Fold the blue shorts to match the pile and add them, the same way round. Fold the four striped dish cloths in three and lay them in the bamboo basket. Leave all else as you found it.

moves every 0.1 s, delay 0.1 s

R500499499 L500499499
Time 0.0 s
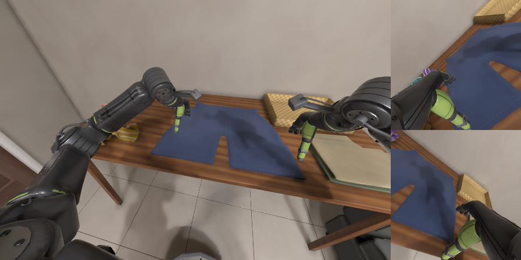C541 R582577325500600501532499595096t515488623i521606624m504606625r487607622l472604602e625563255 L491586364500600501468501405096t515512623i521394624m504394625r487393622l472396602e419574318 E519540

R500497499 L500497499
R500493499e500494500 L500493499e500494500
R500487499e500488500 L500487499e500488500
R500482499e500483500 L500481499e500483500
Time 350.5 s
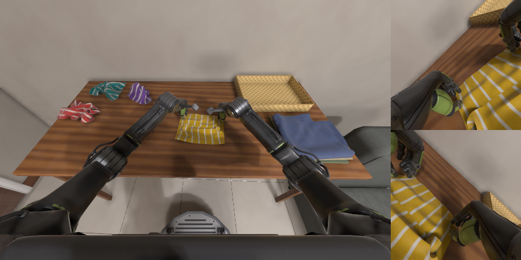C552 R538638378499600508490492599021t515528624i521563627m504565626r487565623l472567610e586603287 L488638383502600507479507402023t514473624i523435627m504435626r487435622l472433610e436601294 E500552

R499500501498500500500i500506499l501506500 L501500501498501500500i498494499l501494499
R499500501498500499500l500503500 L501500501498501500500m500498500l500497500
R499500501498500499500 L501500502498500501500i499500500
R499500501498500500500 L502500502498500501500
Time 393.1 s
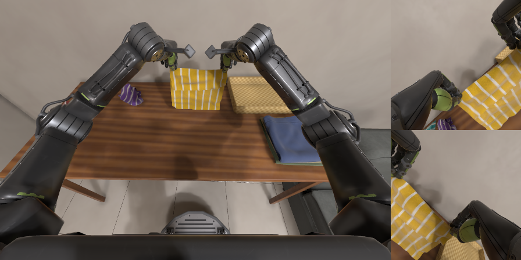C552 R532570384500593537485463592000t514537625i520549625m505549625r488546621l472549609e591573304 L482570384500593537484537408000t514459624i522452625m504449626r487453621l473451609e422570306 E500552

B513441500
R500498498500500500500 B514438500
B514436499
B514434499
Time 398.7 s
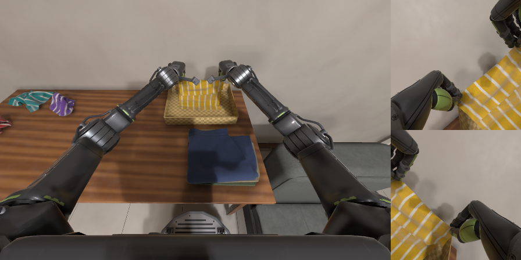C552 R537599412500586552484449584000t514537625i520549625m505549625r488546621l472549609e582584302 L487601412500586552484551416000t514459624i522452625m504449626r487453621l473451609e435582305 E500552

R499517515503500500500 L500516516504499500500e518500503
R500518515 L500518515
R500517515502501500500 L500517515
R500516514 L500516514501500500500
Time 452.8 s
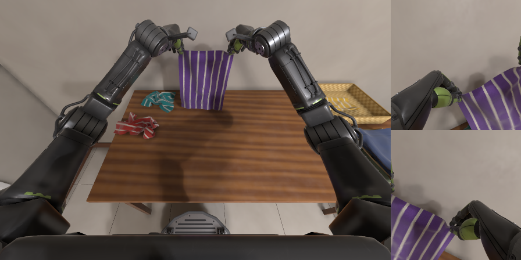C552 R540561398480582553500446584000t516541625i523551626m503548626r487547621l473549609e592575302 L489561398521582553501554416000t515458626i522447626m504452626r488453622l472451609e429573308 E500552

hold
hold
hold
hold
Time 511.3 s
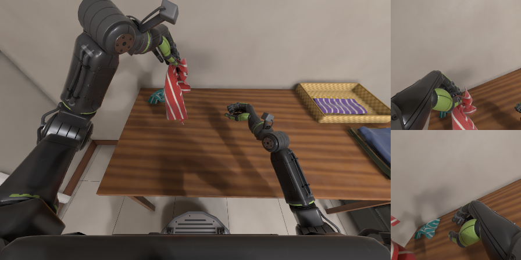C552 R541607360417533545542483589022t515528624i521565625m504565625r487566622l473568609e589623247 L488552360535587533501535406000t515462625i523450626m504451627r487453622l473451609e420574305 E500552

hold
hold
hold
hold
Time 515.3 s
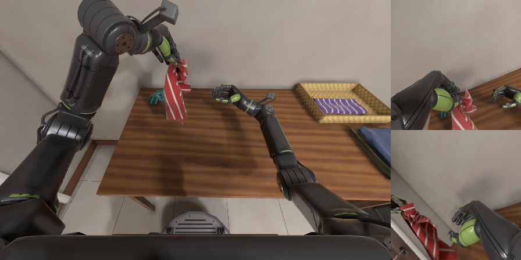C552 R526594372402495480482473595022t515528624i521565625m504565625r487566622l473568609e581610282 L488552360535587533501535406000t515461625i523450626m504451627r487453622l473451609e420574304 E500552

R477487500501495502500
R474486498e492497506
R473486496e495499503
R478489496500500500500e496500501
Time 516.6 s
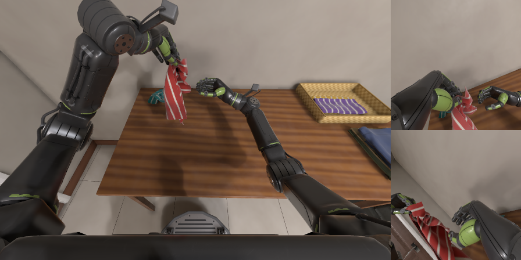C552 R510586371404492473476471593022t515528624i521565625m504565625r487566622l473568609e574607288 L488552360536587533501535406000t515461625i523450626m504451627r487453622l473451609e420574304 E500552

hold
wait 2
R497498498
R492498497
R485498495
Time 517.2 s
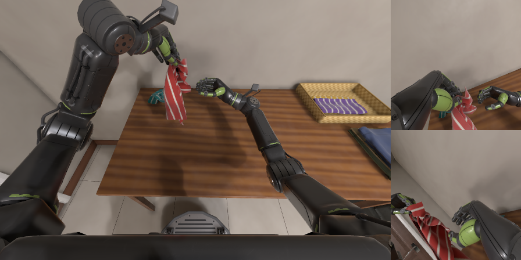C552 R509586371404492473476471593022t515528624i521565625m504565625r487566622l473568609e574608288 L488552360536587533501535406000t515461625i523450626m504451627r487453622l473451609e420574304 E500552

R480498493
R478497493
R478497493501500500500
R483498494
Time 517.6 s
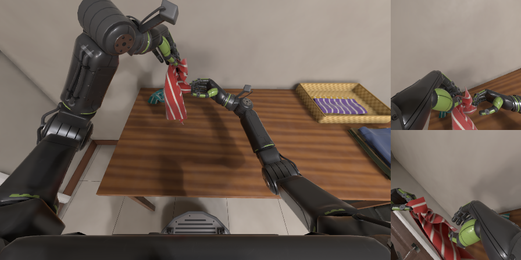C552 R501586369404492473476471593022t515528624i521565625m504565625r487566622l473568609e570609287 L488552360536587533501535406000t515461625i523450626m504451627r487453622l473451609e420574304 E500552

R490499496
R496498498
hold
hold
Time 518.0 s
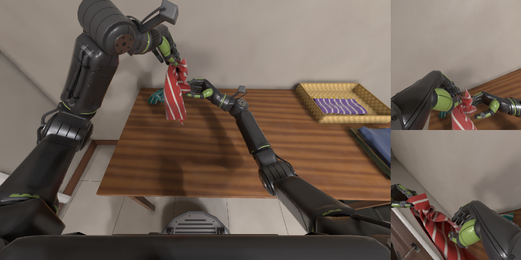C552 R497585368404492473476471593022t515528624i521565625m504565625r487566622l473568609e568610286 L488552360536587533501535406000t515461625i523450626m504451627r487453622l473451609e421574304 E500552

hold
Rt500505500i500495500m500495500r500494500l500495500
hold
Rt500505500i500495500m500495500r500494500l500495500
Rt500504500i500495500m500495500r500494500l500495500
Rt500504500i500495500m500495500r500494500l500495500
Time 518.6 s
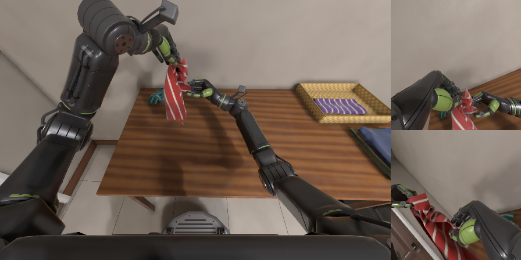C552 R497585368404492473476471593012t515533624i521560625m504560625r487560622l473563609e568610286 L488552360536587533501535406000t515461625i523450626m504451627r487453622l473451609e420574304 E500552

Rt500504500i500495500m500495500r500494500l500495500
Rt500504500i500494500m500495500r500494499l500495500
Rt500504500i500494500m500495500r500494499l500495500
Rt500505500i500494499m500495500r501494500l500494500
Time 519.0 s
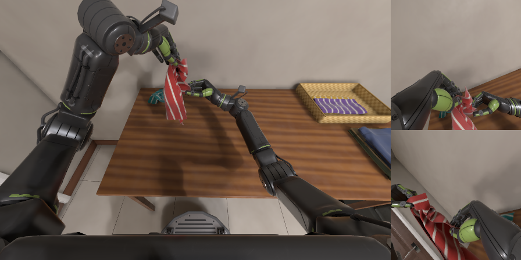C552 R497585368404492473476471593001t515538624i521554626m504554625r487552622l472556609e568610286 L488552360536587533501535406000t515461625i523450626m504451627r487453622l473451609e420574304 E500552

Rt500505500i500494498m500495500l500494500
Rt500507499
Rt501507498m500498499
Rt501515495i498492497m500496497
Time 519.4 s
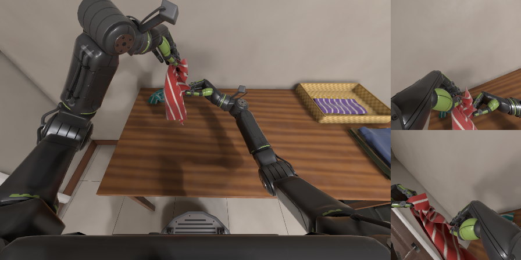C552 R497585368404492473476471593000t515538626i522551626m504550627r488547622l472549610e568610286 L488552360536587533501535406000t515461625i523450626m504451627r487453622l473451609e420574304 E500552

Rt502520492i498488496m500494496
Rt502521492
Ri499488495m501494497
hold
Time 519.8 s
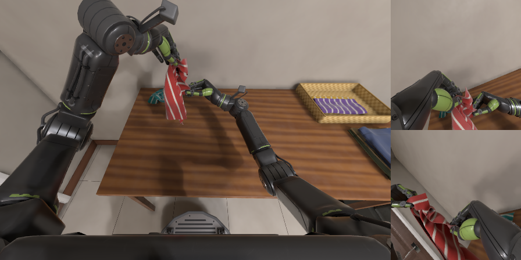C552 R497585368404492473476471593000t515540625i522551626m503550626r488546622l472549609e568610286 L488552360536587533501535406000t515461625i523450626m504451627r487453622l473451609e420574304 E500552

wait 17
R502499499499502499500
R503499498499505498500 L499499499500500499500
R505498498498509497500 L498499499
R507495497498513495500 L498499499501500499500
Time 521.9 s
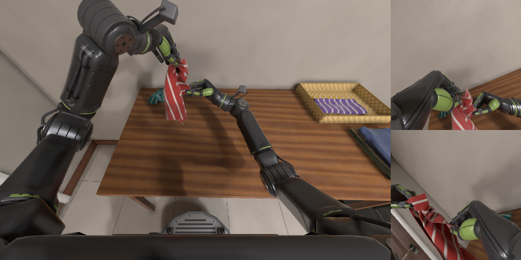C552 R497586368403493476479472594000t515540625i522551626m504550626r488546622l472549609e569611285 L488552360536587533501535406000t515461625i523450626m504451627r487453622l473451609e420575304 E500552

R509494497497515494500e530502488 L497500499501500498500
R509493497497515494500 L497500499500500498500
R508493497497514494500 L497500499
R507492497498512495500e529487500 L497501499500500499500
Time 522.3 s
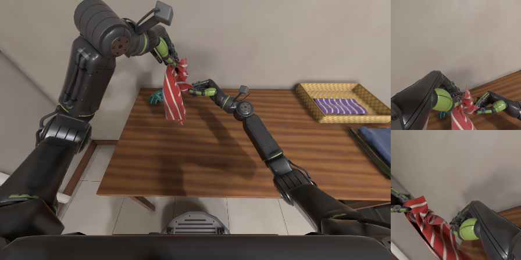C552 R500584368400501497497477597000t515540625i522551626m504550626r488546622l472549609e581612280 L487552360538586534502535407000t515461625i523450626m504451627r487453622l473451609e419576303 E500552

R506492497498510497500e518492498 L497501499
R504491495498509497500e499505493 L497501499500500499500
R504490495498511496500e482518488 L496500499500500498500
R506490497498513495500e471523486 L496501499
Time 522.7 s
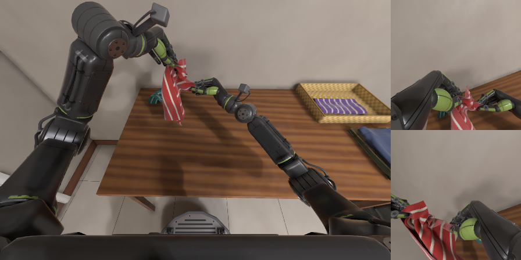C552 R503581367401507513511479597000t515540625i522551626m504550626r488546622l472549609e589609278 L485553360539586533503535406000t515461625i523450626m504451627r487453622l473451609e418577302 E500552

R508489498498515494500 L495501499500500498500
R510488497497515492500 L495501500
R511487497497511490500 L495502500501500498500
R510485498499507488500 L495502499501499497500
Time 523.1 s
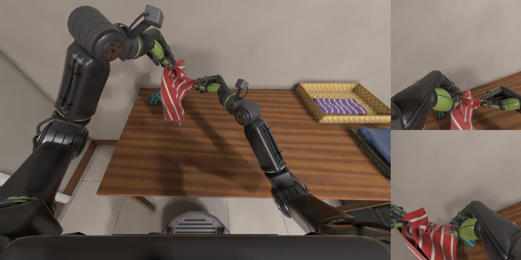C552 R507577367407516532529481594000t515540625i522551626m504550626r488546622l472549609e576618273 L483554360542585533504535406000t515462625i523450626m504451627r487453622l473451609e416579301 E500552

R510483498500503485500 L495503499500499496500
R510481498499500483500 L495503500500499496500
R511479498499498483500 L494503500500499497500
R511477497499498483500 L494503499500499497500
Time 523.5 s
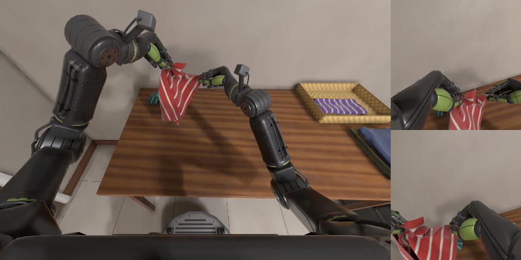C552 R511571367415536538531476592000t515540625i522551626m504550626r488546622l472549609e578613280 L481556360546582534506535407000t515462625i523450626m504451627r487453622l473451609e414582299 E500552

R510477497499498483500 L494504499501499496500
R509479497499499485500 L494504499501500497500
R507484497500499489500 L495503499500500498500
R504490498500499494500
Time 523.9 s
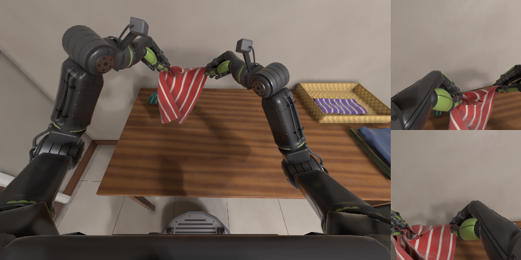C552 R516563366425556535523471593000t515541625i522551626m504550626r488546622l472549609e585601290 L479558361549580535509536407000t515461625i523450626m504451627r487453622l473451609e412585295 E500552

R502495499
hold
L500499499
hold
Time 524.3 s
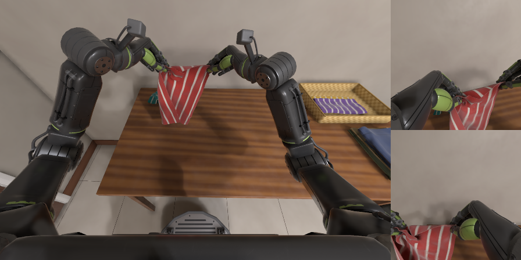C552 R517561365428560535520470593000t515541625i522551626m504550626r488546622l472549609e586598292 L478558361550579535509535407000t515461625i523450626m504451627r487453622l473451609e411586295 E500552

hold
R500498498500500499500 Lt502484494i497508497m500504497r500498500l499498500
R500497498500500498500 Lt501496497i499497499m500495498r500492500l498491501
R501495499500500495500 Lt501507499i499487500m500487499r500488500l499485501
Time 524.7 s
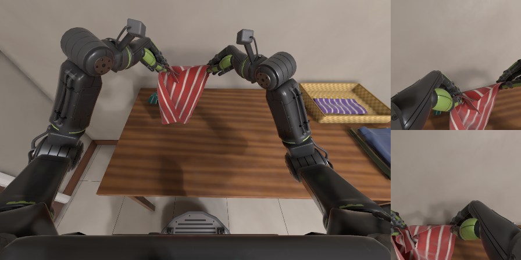C552 R517561365428560535520470593000t515541625i522551626m504550626r488546622l472549609e586598292 L478558361550579535509535407000t515461625i523449626m504450627r487452622l473450609e411586295 E500552

R501493498500500493500 Lt501511500i499486499m500487499r500484501l500484500
R501492498500500492500 L500498498t500512501i499488500m500489500r500489500l501491499
R502491498500500491500 Lt500505501i499496500m500495500l501496499
R502491498500500491500 L499497498t500501500
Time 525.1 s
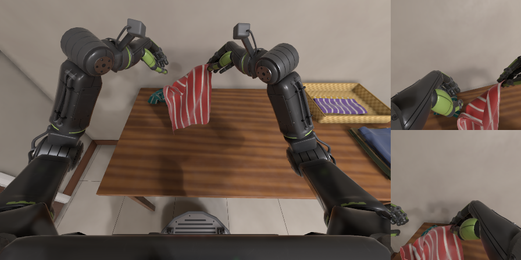C552 R517559365434567535517469593000t515541625i522551626m504550626r488546622l472549609e586593295 L478558361550579535509535407020t515470624i521435625m504436625r487436622l472434610e411586295 E500552

R502491497500500492500 Li500501500
R502493497500500494500
R501495498501500496500
R500497499501500497500
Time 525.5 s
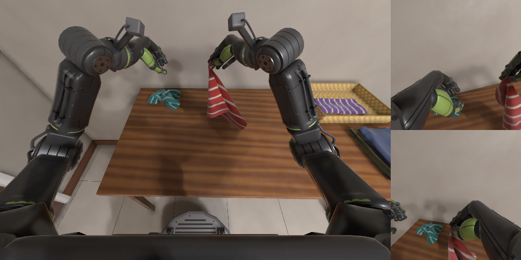C552 R519556364442574535514467593000t515541625i522551626m504550626r488546622l472549609e587588299 L478558360550579535509535407022t515471624i521435625m504434625r487434622l472433609e411585295 E500552

hold
hold
hold
hold
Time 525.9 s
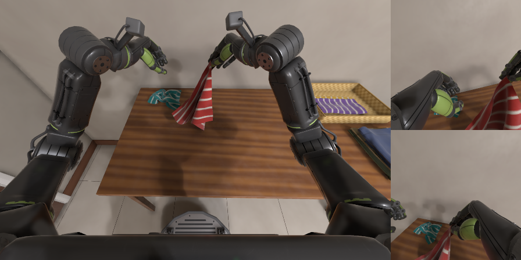C552 R519556365444575535513466593000t515541625i522551626m504550626r488546622l472549609e586587300 L478558360550579535509535407022t515471624i521435625m504434625r487434622l472433609e411585295 E500552

hold
L501499499
hold
hold
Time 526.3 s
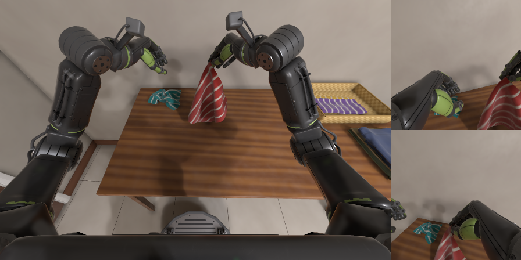C552 R519556365444575535513466593000t515541625i522551626m504550626r488546622l472549609e586587300 L478558360550579535509535407022t515471624i521435625m504434625r487434622l472433609e411585295 E500552

hold
R501497498500500498500 L496494497
R502494498499500494500 L490489495
R504491498499500489500 L481482491
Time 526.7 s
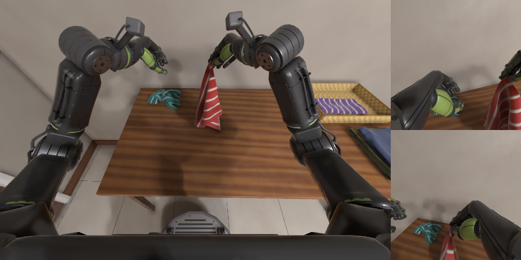C552 R519555364445576535513466593000t515541625i522551626m504550626r488546622l472549609e586586300 L477557360550579535509535407022t515471624i521435625m504434625r487434622l472433609e411585295 E500552

R504489497500500486500 L476478489
R504491497500500488500 L479481491e485488496
R503493498500499492500 L486487494
R502497499499500496500 L494493497
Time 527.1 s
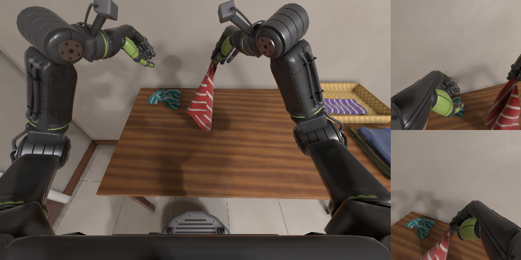C552 R521552364459584535507465593000t515541625i522551626m504550626r488546622l472549609e587578304 L469549357550579535510535407022t515471624i521435625m504434625r487434622l472433609e406580294 E500552

hold
R501499499500500500500 L501499499
hold
hold
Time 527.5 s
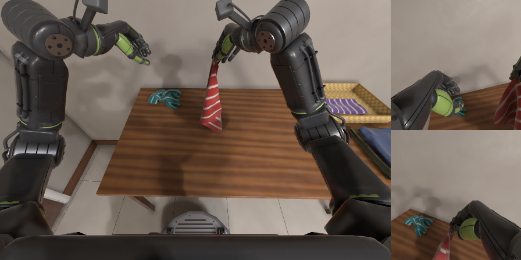C552 R521552364462586534505465594000t515541625i522551626m504550626r488546622l472549609e586576304 L467548356550579535509535407022t515471624i521435625m504434625r487434622l472433609e404579293 E500552

hold
hold
hold
hold
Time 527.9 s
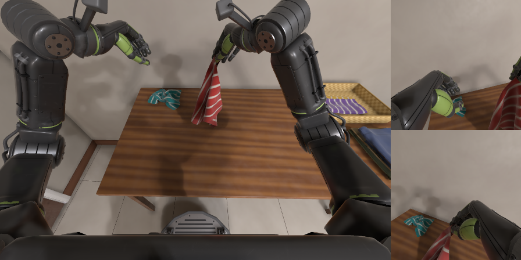C552 R521552364462586534505465594000t515541625i522551626m504550626r488546622l472549609e586576304 L467548356550579535509535407022t515471624i521435625m504434625r487434622l472433609e404579293 E500552

hold
hold
hold
hold
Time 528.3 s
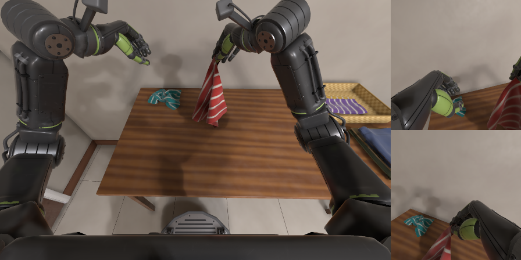C552 R521552364462586534505465594000t515541625i522551626m504550626r488546622l472549609e586576304 L467548356550579535509535407022t515471624i521435625m504434625r487434622l472433609e404579293 E500552

hold
hold
hold
hold
